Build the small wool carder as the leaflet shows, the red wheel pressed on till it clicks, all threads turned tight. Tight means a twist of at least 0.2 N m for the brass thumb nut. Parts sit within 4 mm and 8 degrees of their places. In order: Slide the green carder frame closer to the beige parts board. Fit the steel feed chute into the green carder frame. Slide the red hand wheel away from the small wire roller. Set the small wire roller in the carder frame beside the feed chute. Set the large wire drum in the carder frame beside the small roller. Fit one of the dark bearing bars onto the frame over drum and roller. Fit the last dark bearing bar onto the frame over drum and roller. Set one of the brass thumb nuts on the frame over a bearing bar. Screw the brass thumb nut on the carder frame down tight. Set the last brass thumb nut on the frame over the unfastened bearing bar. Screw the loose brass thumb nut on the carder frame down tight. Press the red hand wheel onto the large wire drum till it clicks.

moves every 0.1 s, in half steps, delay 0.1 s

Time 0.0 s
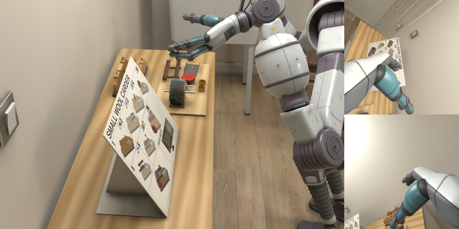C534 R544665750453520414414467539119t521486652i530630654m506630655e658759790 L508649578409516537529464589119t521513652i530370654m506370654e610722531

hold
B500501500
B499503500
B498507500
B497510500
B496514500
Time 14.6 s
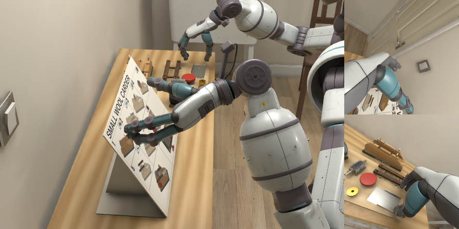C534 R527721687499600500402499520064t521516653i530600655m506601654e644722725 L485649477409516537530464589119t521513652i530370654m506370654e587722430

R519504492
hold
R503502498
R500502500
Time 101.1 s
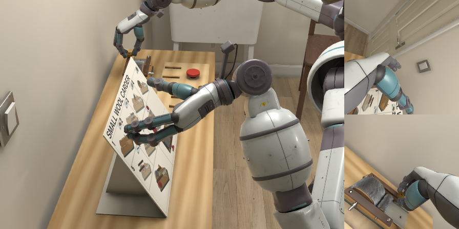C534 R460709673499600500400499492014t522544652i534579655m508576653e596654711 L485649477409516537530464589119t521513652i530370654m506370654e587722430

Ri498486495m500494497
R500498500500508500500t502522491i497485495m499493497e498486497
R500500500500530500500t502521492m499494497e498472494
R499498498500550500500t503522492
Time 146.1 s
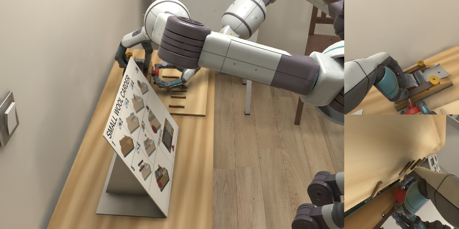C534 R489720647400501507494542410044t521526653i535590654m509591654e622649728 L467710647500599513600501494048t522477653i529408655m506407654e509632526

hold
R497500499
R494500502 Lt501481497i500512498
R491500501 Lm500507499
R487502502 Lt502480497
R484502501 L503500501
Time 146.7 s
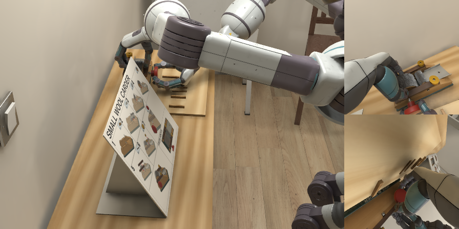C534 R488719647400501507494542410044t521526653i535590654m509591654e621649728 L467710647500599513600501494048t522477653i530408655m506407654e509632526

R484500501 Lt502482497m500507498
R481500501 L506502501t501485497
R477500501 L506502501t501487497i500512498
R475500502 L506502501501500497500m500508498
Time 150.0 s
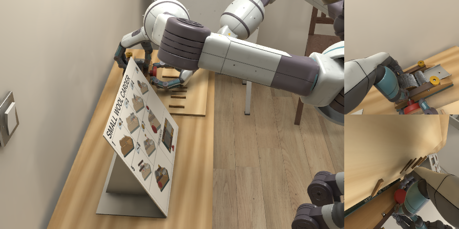C534 R487720647400501507494542410051t521522653i535593654m509593655e621649727 L467710647500599514600500494054t522479653i530405655m506405654e508632525

Rt500494500i499507500m500507500 Lt499505500m500491500
Rm500503500 Lm500494500
hold
R501500502t500501500 L500498500t500499500m500499500
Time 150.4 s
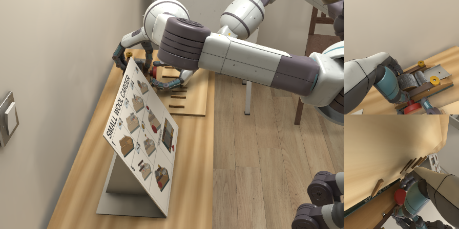C534 R487720647400501507494542410067t521514653i534601654m509602655e621649727 L467710647500599513600501494068t521486653i530399655m506395654e508632525

R507500500 L500490500m500503500
R519498499 L500480500m500504500
R533496499 L502464499m500504500
R546490500e528480510 L503450498e504488495
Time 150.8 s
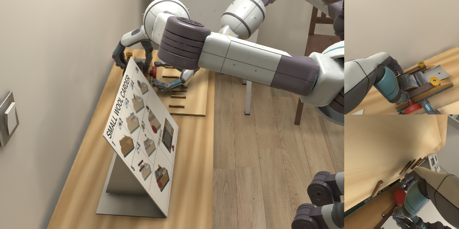C534 R489720647400501507494543410066t521515653i534601654m509602655e622649728 L467708647500599514600500494067t521485653i530399655m506396654e509631525

R557480505e541470514 L504438488e509476484
R563470511e556468518 L504436473e513470472
R562458516e567468520 L508432461e514472459
R557456520e572480521 L509438453e514478452
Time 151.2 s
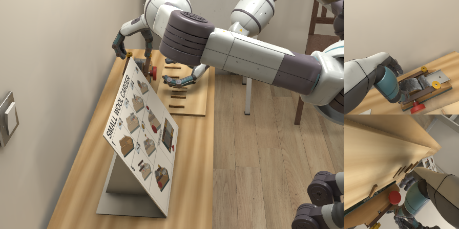C534 R501716648400501507494542410066t521515653i534601654m509602655e631643731 L467696644500599514600500494066t521485653i530399655m506398654e511626521

R541464518e562496521 L507452459e512482461
R526476514 L503472472e508490473
R510488508 L499488488e504496488
R502498503
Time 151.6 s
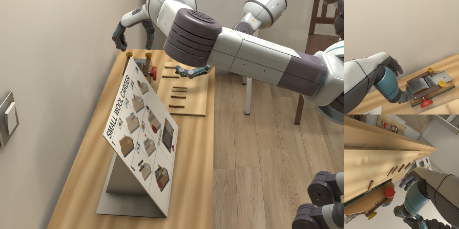C534 R511708652400501507494542410066t521515653i534601654m509602655e643641735 L469685636500599514600501494066t521485653i530399655m506398654e513623513

hold
hold
hold
hold
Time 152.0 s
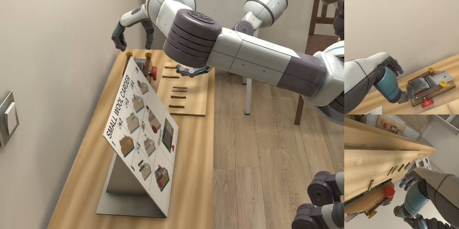C534 R511708652400501507494542410066t521515653i534601654m509602655e644640735 L469685636500599514600500494066t521485653i530399655m506398654e513623512

L500500500
hold
hold
hold
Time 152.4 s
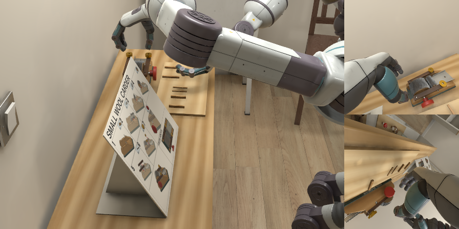C534 R511708652400501507494542410066t521515653i534601654m509602655e644640735 L469685636500599514600500494066t521485653i530399655m506398654e513623512

hold
hold
hold
hold
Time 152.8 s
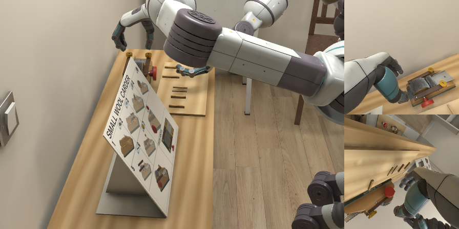C534 R511708652400501507494542410066t521515653i534601654m509602655e644640735 L469685636500599514600500494066t521485653i530399655m506398654e513623512

done
